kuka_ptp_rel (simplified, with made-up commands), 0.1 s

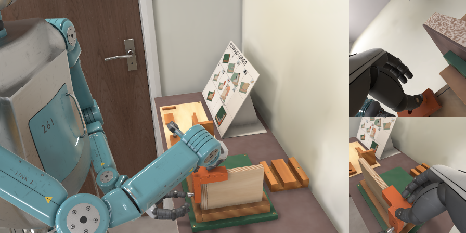R joints 53 9 -53 77 68 -67 13, 462 77 190, -42 32 -85, 70 71 -8, 24, tips 15 27 124, 21 66 125, 4 66 125. L joints 3 17 -60 92 -96 -41 20, 410 36 96, 95 30 -1, -30 95 0, 38, tips 15 -21 124, 21 -74 125, 4 -74 125. Torso joints 405. Base. Camera 573 -736 816, -18 85 -50, 98 17 -8

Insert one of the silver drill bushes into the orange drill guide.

R: PTP_REL {A1 0.03, A2 -0.06, A3 0.00, A4 -0.14, A5 0.03, A6 0.01, A7 -0.07}
R: GRIP(24.0)
L: PTP_REL {A1 0.33, A2 -0.01, A3 0.26, A4 -0.10, A5 0.34, A6 0.35, A7 -0.06}
L: GRIP(37.9)
